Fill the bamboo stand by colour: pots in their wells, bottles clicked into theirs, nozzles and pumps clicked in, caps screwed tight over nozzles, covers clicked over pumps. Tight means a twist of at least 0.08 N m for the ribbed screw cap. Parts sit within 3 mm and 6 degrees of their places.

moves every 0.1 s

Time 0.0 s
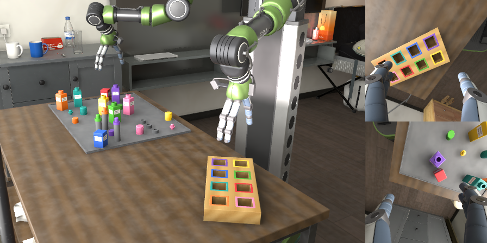C521 R421601691500600500443500418126t500425646i512574647m488574647e497537676 L541601505500600500558500582126t500575645i512426647m488426647e578514557

R501499500 L502499501t500499500i500501500m500501500
R502499500500501501500 L501499500t500491500i500509500m500509500
R502499500499503503500 L501499500499500501500t500488500i500512500m500512500
R503499500499504504500 Lt500489500i500511500m500511500
Lt500489500i500511500m500511500
L502499501t500489500i500511500m500511500
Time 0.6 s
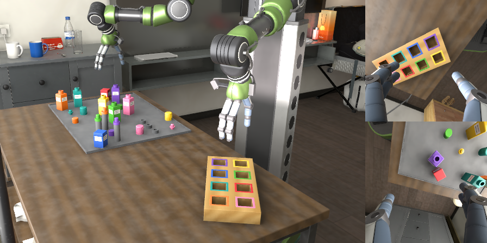C521 R421601691497600499440498420126t500425646i512574647m488574647e499538676 L541601505499600499558501582103t500561646i512441647m488441647e578515558

Lt500489500i500511500m500511500
Lt500489500i500511500m500511500
Lt500489500i500511500m500511500
Lt500489500i500511500m500511500
Lt500489500i500512500m500512500
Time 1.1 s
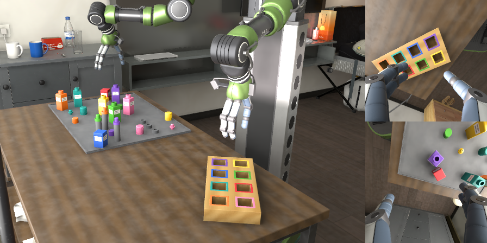C521 R421601691497600499440497420126t500425646i512574647m488574647e499538676 L541601505499600499558501582068t500543646i512458647m488458647e578515558

R502499501 Li500507500m500507500
Lt500487497i500510498m500510498
R502499501 Lt500496500i500504500m500504500
Lt500488497i500510498m500510498
Lt500474491i500521495m500521495
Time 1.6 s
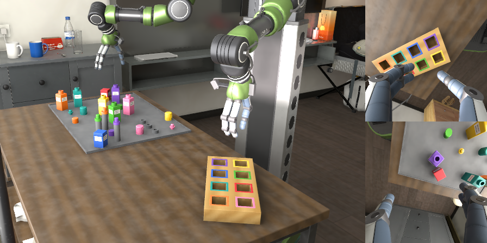C521 R422601691497600499440497420126t500425646i512574647m488574647e499538676 L541601505499600499558501582043t500530645i512470646m488470646e578515558

Lt500503501i500499501m500499501
L502499499500499500500i500492502m500492502
R502498500500502502500 L505499494497494500500
R503498500499505504500 L508499487493488499500t500506501
R505498500498508507500 L514499480489480499500
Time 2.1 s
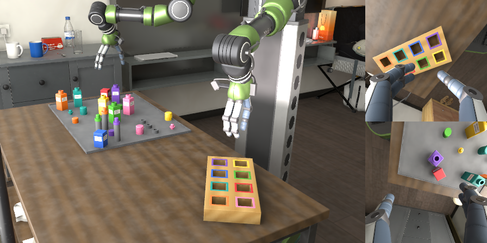C521 R422601691495600499438496422126t500425646i512574647m488574647e500538676 L542601503500600496553503585045t500532645i512470646m488470646e579516558

R506497501498510509500 L518497474486474499500
R506496501498511510500 L522496473485470499500
R506496500497512510500 L524494473484469499500
R506495500497512510500 L525493476486468500500
R506495500497513510500 L526491478486468500500
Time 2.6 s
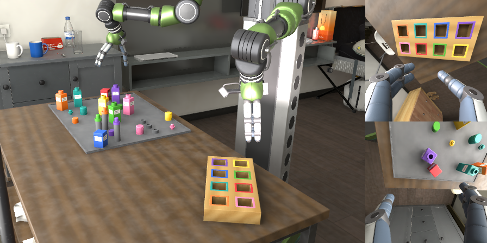C521 R423600691480598498427484433126t500425646i512574647m488574647e508540676 L551599491508597476512523597046t500532645i512469646m488469646e587521560

R506493501497513510500 L526490481488467501500
R507493501497513510500 L527490485489467501500
R508492501497512509500 L528488488490466502500
R508491501497512509500 L528488491491466503500
R508490501496512509500 L528488494492466503500
